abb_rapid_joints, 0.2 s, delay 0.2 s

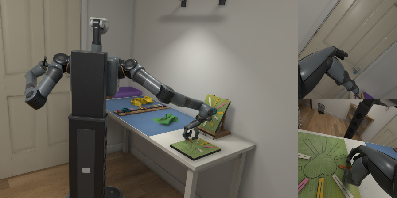R joints -49 52 36 80 87 -105 -137, 0 -637 24, -17 -5 -98, -6 100 -4, 8, tips 17 29 107, 26 64 108, 6 43 74, -13 40 66. L joints -51 15 47 141 -95 22 -133, 365 422 381, 91 -40 -12, -41 -90 -11, 96, tips 17 13 122, 29 -106 123, 6 -107 125, -18 -107 121. Torso joints 681. Camera -1472 -352 683, 96 0 -27, 3 -100 8
T_ROB_R: MoveAbsJ [-48.6,51.6,35.5,79.7,87.2,-105.2,-136.6], vmax, fine, tool0;
T_ROB_R: g_MoveTo 7.7;
T_ROB_R: Set_thumb [17.5,29.5,107.3];
T_ROB_R: Set_index [25.5,64.0,108.4];
T_ROB_R: Set_middle [5.6,43.4,74.0];
T_ROB_R: Set_ring [-13.1,40.3,65.9];
T_ROB_L: MoveAbsJ [-50.7,15.4,46.5,140.9,-94.8,22.0,-133.3], vmax, fine, tool0;
T_ROB_L: g_MoveTo 96.0;
T_ROB_L: Set_thumb [16.8,12.6,122.0];
T_ROB_L: Set_index [29.1,-106.0,123.5];
T_ROB_L: Set_middle [5.6,-106.9,124.6];
T_ROB_L: Set_ring [-18.0,-107.0,121.0];
Set_torso [680.8];

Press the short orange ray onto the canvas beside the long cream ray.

T_ROB_R: MoveAbsJ [-48.6,51.6,35.5,79.6,87.2,-105.3,-136.6], vmax, fine, tool0;
T_ROB_R: g_MoveTo 1.7;
T_ROB_R: Set_thumb [17.5,32.5,107.3];
T_ROB_R: Set_index [25.3,57.9,109.5];
T_ROB_R: Set_middle [5.6,44.2,75.1];
T_ROB_R: Set_ring [-13.1,40.3,66.9];
T_ROB_L: MoveAbsJ [-50.7,15.4,46.5,140.9,-94.8,22.0,-133.2], vmax, fine, tool0;
